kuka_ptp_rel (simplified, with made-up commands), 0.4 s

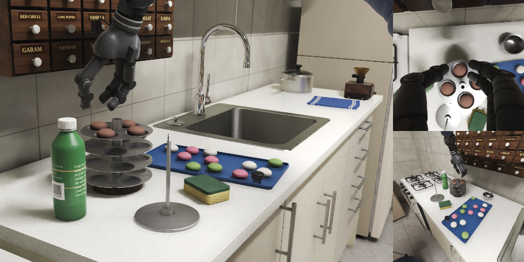R joints -41 137 44 113 -66 3 -88, 801 -375 1110, 38 -16 -91, -51 -86 -6, 42, tips 0 -33 176, 15 31 177, -15 32 179. Torso joints 642. Camera 501 608 1307, 7 -96 -25, -100 -9 4

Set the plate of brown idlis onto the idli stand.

PTP_REL {A1 -0.19, A2 -1.52, A3 1.82, A4 -0.38, A5 -0.91, A6 1.58, A7 14.47}
SET_torso({t1 -1.8})
